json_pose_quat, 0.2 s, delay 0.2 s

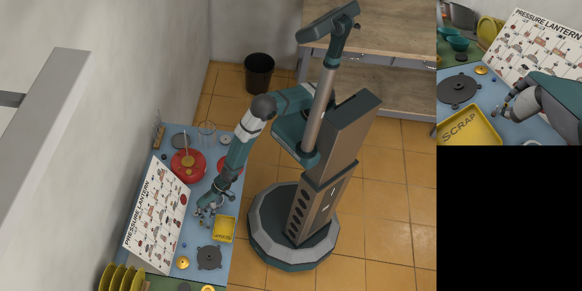R 51 597 85, -31 14 -94, 45 90 -1, 6, tips 15 32 124, 16 61 125, 6 43 75. Base. Camera -636 1038 1763, 47 -34 -81, -59 -80 0
{"arm": {"position": [0.051, 0.597, 0.085], "rotation": [0.168, -0.226, -0.959, -0.035], "gripper": 0.006, "thumb": [0.015, 0.032, 0.124], "index": [0.016, 0.061, 0.125], "middle": [0.006, 0.043, 0.075]}, "base": [0.000, 0.000, 0.000]}

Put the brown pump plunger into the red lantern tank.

{"arm": {"position": [0.050, 0.597, 0.082], "rotation": [0.169, -0.224, -0.959, -0.039], "thumb": [0.015, 0.031, 0.124], "index": [0.015, 0.062, 0.125]}}
